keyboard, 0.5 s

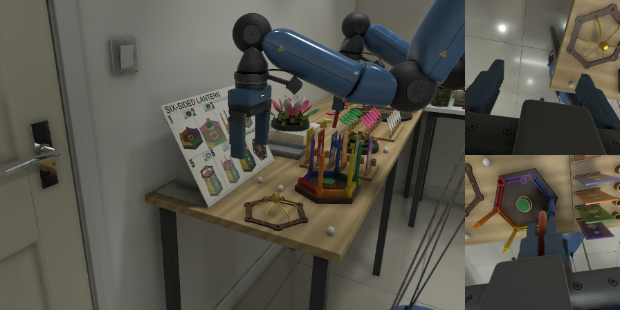R 310 245 1102, -12 99 1, 51 5 86, 11. L 38 254 762, 0 100 0, 51 0 86, 94. Base. Camera 489, 0 34 94, 100 0 0

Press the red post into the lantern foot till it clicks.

R> a82 f19 s50 l4 x11
